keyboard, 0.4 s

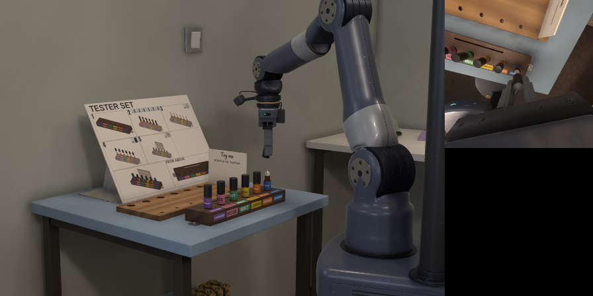R 126 297 1736, 1 100 0, 11 0 99, 20. Base. Camera 1240, 0 16 99, 100 0 0

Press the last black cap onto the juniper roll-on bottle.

> d5 f20 s5 e3 x20
